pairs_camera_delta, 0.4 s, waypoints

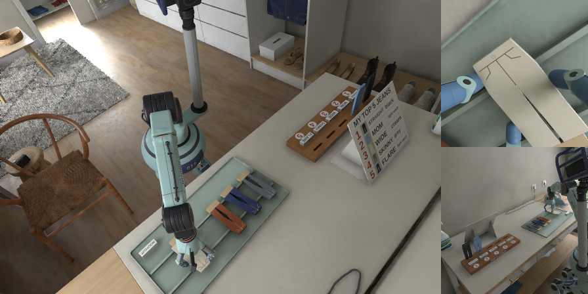R -77 361 995, 15 66 74, -93 -15 33, 72, tips 0 -42 146, 42 24 147, -36 20 146. Base. Camera 1001, -15 -66 -74

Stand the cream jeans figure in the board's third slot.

position x=-4 y=-19 z=-22 grip=-15 thumb thumb_x=+0 thumb_y=+6 thumb_z=-1 index index_x=-12 index_y=-8 index_z=-2 middle middle_x=+7 middle_y=+2 middle_z=-1 | base forward=+0 left=+0 turn_left=+0.0
